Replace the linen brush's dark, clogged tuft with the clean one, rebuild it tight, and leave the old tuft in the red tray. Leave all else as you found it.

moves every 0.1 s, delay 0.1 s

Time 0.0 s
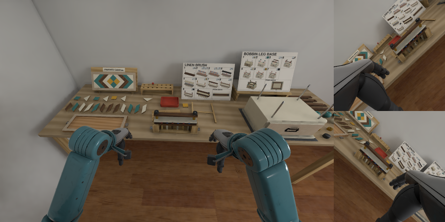C543 R544609313500600500505500600096t515488623i521606624m504606625e574614251 L458620324500600500494500400096t515512623i521394624m504394625e428616250

hold
R500503500e497504499 L500503500
R500511500e493512498 L500511500e503511500
R500518500e491521498 L500519500e504519500
R500521500e489525499 L500522500e504523500
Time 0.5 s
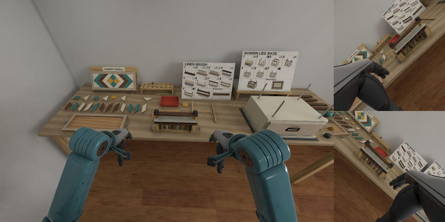C543 R543609312500600500505500600096t515488623i521606624m504606625e573613250 L458621323500600500494500400096t515512623i521394624m504394625e428615249

R500519501e485524499 L500519500e504522501
R500513500e483518498 L500512500e504515501
Re488508498 Le503506501
L500500500
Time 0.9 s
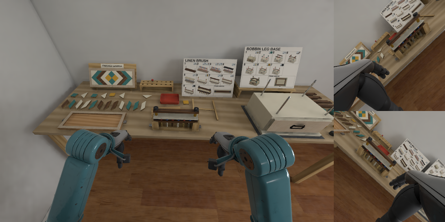C543 R543609310500600500505500600096t515488623i521606624m504606625e567616247 L458620321500600500494500400096t515512623i521394624m504394625e430617247

hold
hold
R499501500500501500500t500501501i500499501m500498500 L502499500500511500500t500499500i500501500m500502500e481496504
R498501500500502500500t500507501i500493501m500493500 L504498499500523500500t500493501i500507501m500507500e468492508
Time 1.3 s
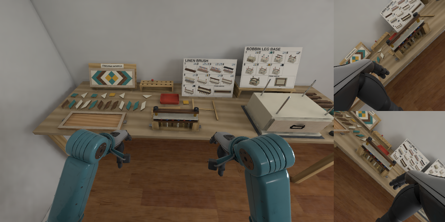C543 R543609310500600500505500600096t515488623i521606624m504606625e565616247 L458620321500600500492500400096t515512623i521394624m504394625e430617247

R497502501500504500500t500511501i500488501m500488500 L505497498500536500500t500489501i500512501m500512500
R497503501500505500500t500515501i500486500m500488500 L507496498500546500500t500485501i500514501m500512500
R496503501500505500500t500513500i500488500m500488500 L509496498500553499500t500487500i500512500m500512500
R496503501500506500500t500512500i500488500m500488500 L509496498499555499500t500488500i500511500m500512500e477482527
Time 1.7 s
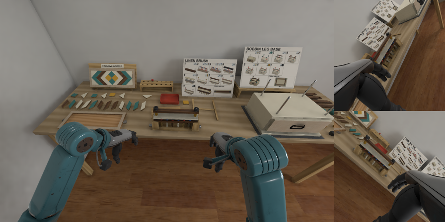C543 R542610310500600500511500599075t515502625i521590625m504593625e564616246 L461619320499600501440500420075t515498625i521409626m504407625e417613251

R495504502500507500500t500513500i500488500m500488500 L509496497499556499500t500487500i500511500m500512500e486482533
R494504502500508500500t500513500i500488500m500488500 L509496497500556499500t500487500i500512500m500512500e493481537
R494505502500509500500t500503500i500498500m500499500 L509496498500556499500t500497500i500502500m500501500e493475541
R494505502500510500500t501516497i500490498m500495498 L510496498500556500500t501484497i500511498m500506499e490465545
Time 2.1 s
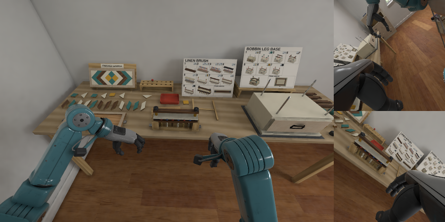C543 R540611311500600500522500598045t515517624i521576625m504578625e561616246 L465618319500600500401500489045t515483625i521423626m504422625e409605264

R493506502500511500500t500501500i500497500m500495500 L510497497500556500500t500499500i500503500m500505500e491457548
R493506502500510500500t500501500m500496500e486500498 L509498497499556500500t500499500i500502500m500505500e499455547
R494505502500509500500t500501500i500500501m500500501e486500498 L508498498499555500500t500494499i500505499m500502499e509455545
R494504501500509500500t501518496i500489498m500496499e488499498 L509498498500555500500t500501500i500499500m500501500e518455541
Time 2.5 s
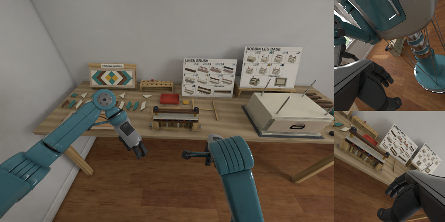C543 R537614312500600500536500593037t515521624i521573625m504575625e557616246 L469617317500600500424500566037t515479624i521427625m504426625e407588284

R495504501500508500500t500499500i500501500m500498500e490499499 L509499498500555500500i500498500e525456537
R495503501500507500500e491499499 L509499497500555500500i500497501e530457533
R496503501500506500500e492500500 L509499497500553500500e532457527
R497502501500504500500e494499500 L508499498500550500500e532458522
